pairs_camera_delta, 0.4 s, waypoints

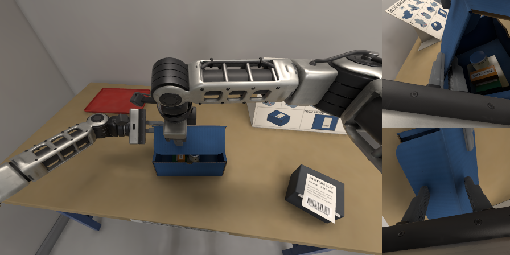R -33 12 445, 0 40 92, 2 -92 40, 58. L -80 -2 530, 97 2 25, -2 100 1, 8. Base. Head 0 46. Camera 526, 0 -70 -72

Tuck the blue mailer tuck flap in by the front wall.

R: position x=+1 y=+23 z=+26 rotation rx=+10.3 ry=+0.1 rz=-0.2 grip=-3 | L: position x=+0 y=+11 z=+0 rotation rx=+9.0 ry=+0.5 rz=-0.4 grip=-8 | base forward=+0 left=+0 turn_left=+0.0
